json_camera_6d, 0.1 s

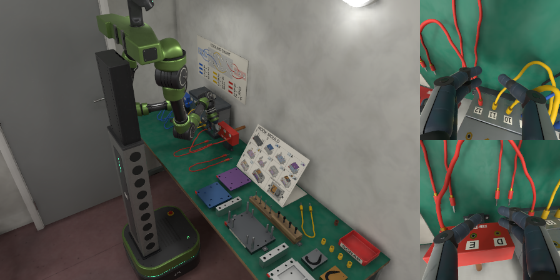R 20 -60 2143, 2 73 69, -60 -54 59, 28, tips 0 -23 146, 12 22 147, -12 22 147. L -157 -73 2235, 34 79 51, -52 -29 80, 28, tips 0 23 146, 12 -22 147, -12 -22 147. Base. Camera 2150, -1 -82 -57
{"right": {"position": [0.020, -0.060, 2.143], "rotation": [-0.800, 0.422, -0.427, -0.600, -0.544, 0.587], "gripper": 0.028, "thumb": [0.000, -0.023, 0.146], "index": [0.012, 0.022, 0.147], "middle": [-0.012, 0.022, 0.147]}, "left": {"position": [-0.157, -0.073, 2.235], "rotation": [-0.784, 0.535, -0.314, -0.520, -0.291, 0.803], "gripper": 0.028, "thumb": [0.000, 0.023, 0.146], "index": [0.012, -0.022, 0.147], "middle": [-0.012, -0.022, 0.147]}, "base": [0.000, 0.000, 0.000]}

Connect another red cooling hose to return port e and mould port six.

{"right": {"position": [-0.007, -0.034, 2.194], "rotation": [-0.857, 0.355, -0.373, -0.513, -0.527, 0.678], "gripper": 0.028, "thumb": [0.000, -0.024, 0.146], "index": [0.012, 0.023, 0.147], "middle": [-0.012, 0.022, 0.147]}, "left": {"position": [-0.180, -0.066, 2.228], "rotation": [-0.768, 0.566, -0.300, -0.513, -0.262, 0.817], "gripper": 0.028, "thumb": [0.000, 0.024, 0.145], "index": [0.012, -0.022, 0.147], "middle": [-0.012, -0.023, 0.146]}, "base": [0.000, 0.000, 0.000]}
